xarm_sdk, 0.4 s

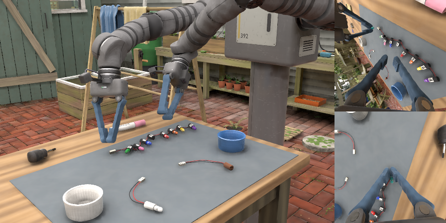R 746 9 51, 26 28 -93, 49 -86 -12, 1. L 544 12 81, 64 37 -67, -68 -12 -72, 17. Camera 1171 809 413, -59 -74 -31, -78 63 -2
right.set_servo_cartesian([745.7, 9.2, 50.8, -172.6, -21.1, 26.9])
right.set_gripper_position(4)
left.set_servo_cartesian([544.2, 11.7, 80.6, -132.8, 9.9, -69.3])
left.set_gripper_position(119)

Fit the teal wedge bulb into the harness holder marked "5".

right.set_servo_cartesian([633.9, 17.8, 58.8, -164.3, -1.3, 19.7])
right.set_gripper_position(0)
left.set_servo_cartesian([544.2, 12.2, 80.6, -132.8, 9.9, -69.2])
